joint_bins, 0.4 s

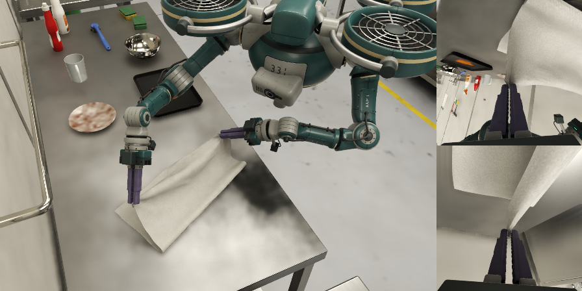R joints 49 33 -23 57 54 -58 2, 562 -292 122, 66 20 -73, -1 96 27, 7. L joints 37 22 -74 110 66 -39 -10, 216 -151 119, -6 -89 -45, 96 7 -26, 3. Torso joints 630. Camera 1094 150 977, -67 -24 -70, -35 94 1

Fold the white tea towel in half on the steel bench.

115 136 124 117 116 147 112 17 119 78 111 92 61 111 146 15 128
